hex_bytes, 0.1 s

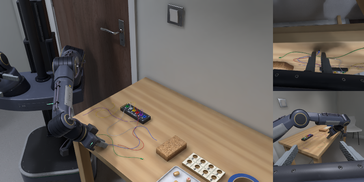R -559 651 1034, 97 7 -22, -22 1 -98, 110. L -159 821 855, 54 76 36, -56 0 83, 13. Camera 840, -2 56 83, 100 3 0

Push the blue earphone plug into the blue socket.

7FF8047FE8008008000007E07FD7F27F19B780DE20
